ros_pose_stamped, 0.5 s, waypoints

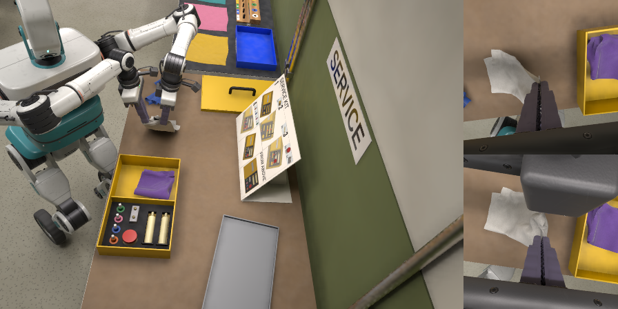R 320 170 153, 16 16 -97, 67 -74 0, 2. L 369 216 149, -10 -9 -99, 67 -74 0, 3. Base. Camera 1080 -416 1131, -34 54 -77, 75 65 13
right_pose: {position: {x: 0.3200, y: 0.1696, z: 0.1535}, orientation: {x: -0.927, y: -0.358, z: -0.105, w: 0.043}}
right_gripper: {position: 0.0020}
left_pose: {position: {x: 0.3687, y: 0.2157, z: 0.1495}, orientation: {x: 0.931, y: 0.359, z: -0.064, w: 0.026}}
left_gripper: {position: 0.0028}
base: {forward: 0.0000, left: 0.0000, turn_left: 0.000}

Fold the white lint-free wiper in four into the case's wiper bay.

right_pose: {position: {x: 0.3140, y: 0.1755, z: 0.2084}, orientation: {x: -0.927, y: -0.358, z: -0.104, w: 0.042}}
right_gripper: {position: 0.0000}
left_pose: {position: {x: 0.3642, y: 0.2232, z: 0.2054}, orientation: {x: 0.931, y: 0.359, z: -0.064, w: 0.025}}
left_gripper: {position: 0.0009}
